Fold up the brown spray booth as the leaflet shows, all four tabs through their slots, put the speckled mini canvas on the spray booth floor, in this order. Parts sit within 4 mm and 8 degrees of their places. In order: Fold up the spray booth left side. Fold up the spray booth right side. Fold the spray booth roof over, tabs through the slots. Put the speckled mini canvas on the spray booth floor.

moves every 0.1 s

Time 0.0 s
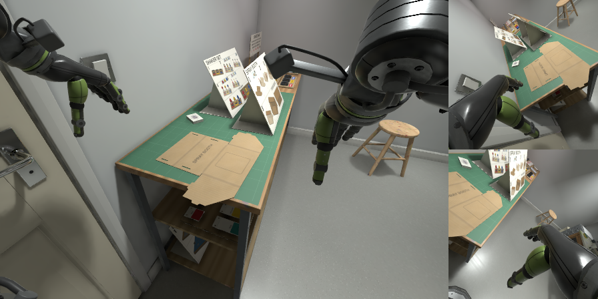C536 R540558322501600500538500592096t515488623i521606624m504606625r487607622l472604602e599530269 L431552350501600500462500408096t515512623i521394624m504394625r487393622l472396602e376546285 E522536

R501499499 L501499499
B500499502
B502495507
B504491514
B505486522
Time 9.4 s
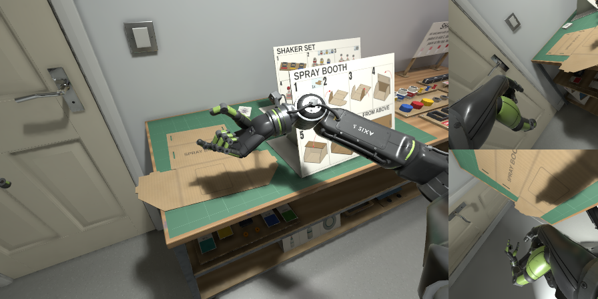C541 R487564339410459489461591484042t516508617i515586621m506543574r490540566l479539560e604574306 L393578301504596527493527404048t516495625i515408627m506456574r490460565l478461559e371593216 E484541

R504505506464524516500i500496492 L518514514502506502500t500500498i500501498m501500500r500500501l500500501
R508503509464524515500t500506492i500496492 L519513515502506502500t500500493i500505494
R512503512465524513500i500495493 L521513515501506503500i500503492
R514502513466523512500t500505499i500496500m500500499l500500499 L522512516500506503500t499493495i500503501r500500499l501500499e502505517
R515501514466521511500t500502499i500498498m500501500 L523511518500506503500t499498496i499497503r500499500l501500500
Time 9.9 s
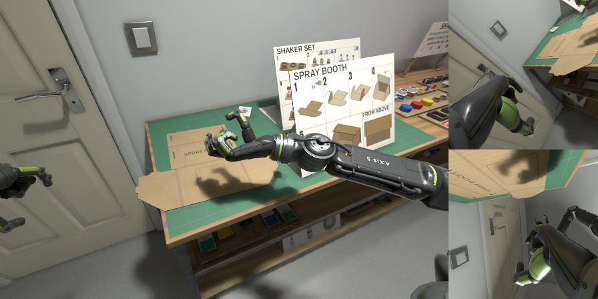C541 R492566347434454559426554459030t516516607i515579610m506543574r490540566l479539560e611575297 L404586310502596529480528406040t516490618i515414622m507456574r490460566l478461560e372596222 E484541

R515502515466519509500t501504499i501496498m500500501 L524511519499506504500t500498493i500504492r500500501
R515506516465519508500i501498497m500500501l501500500 L525510520498506505500i500503492r500500501
R515512516464519507500t501504499i501496499 L526509522497506505500t500498494i500502492
R514518515464519506500t500503500i500495500 L527508523496506506500t500498497i500503494
R513522515464519505500i500495500 L528507523495505506500t500493499i501507499m500500499r500500498l500500499
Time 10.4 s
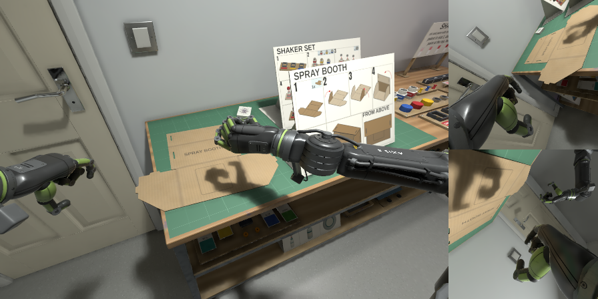C541 R502573357467501594407515467022t517521606i517573608m506544575r490540566l479539559e612564298 L418592321496597523467521408034t515487610i515418614m507456574r490460566l479461560e376597240 E484541

R514523515464520503500t500502500 L529506523495505506500t500498498i500501498m500500501r500500499l500499500
R514522514464520502500i500499500 L529506523495505506500t501497497i501503495l500499500
R513522514463521502500t500501499i501496499m500500498r500500499l500500499 L529505523495505507500i501501494r500500501l500500501
R513522514463522501500t500499500i500499500m500500499r500500501l500500501 L529505523495506507500t501497499i501503497
R514521514463522500500t500500501i500501500r500500501l500500501 L528506523495505506500t500498499i500499499
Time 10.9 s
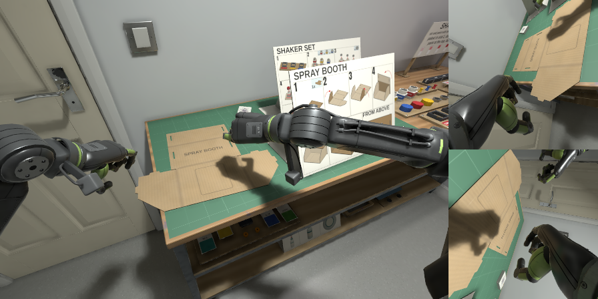C541 R511589365502563577400500502018t517523606i517568607m506544574r490540566l479539559e605560306 L433596334485598514456506410027t516482607i516423608m507457575r490460566l479461560e386595264 E484541

R514520513464522500500m500500501 L528506522495505506500t500495499i500504499m500500498r500500499l500500498
R513517511468520500500t500501500 L528506522495505507500t500499500i500501500m500500499r499500500l500500499
R511514509473517500500 L528506522495505507500t500497499i500506499m500500498r500500499l500500499
R509512507478515500500 L528507522495505506500t500499500i500502500m500500501r500500501l501500501
R507513506484511500500 L523509520496505505500t500497499i500505499m500500499r500500499l501500499
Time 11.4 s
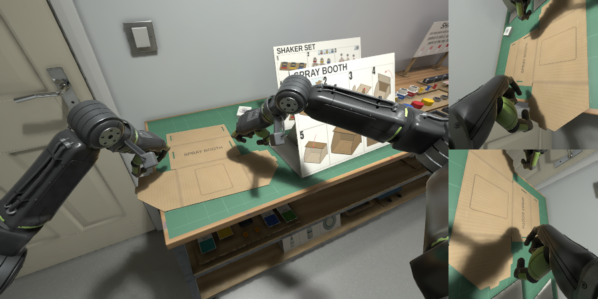C541 R518600370521594526407511535018t517524607i517570608m506544574r490540566l479539560e596558313 L448601346474597504448490415020t516478606i517428607m507456573r490460566l479461559e401590280 E484541

R504516507492505500500 L512514516498503504500t500501501i500502501m500500501r500500501l500500501
R503517507 L502517511499501502500t500499500i500502500r500499500l500500501
R501514506 L496516506500501500500t501493499i501507498m500500498r500499498l500500498
R501511504 L496511502t500499500i500501500m500500501r500500499l501500500
R500505502 L497505500i500498501r500501501l500500501
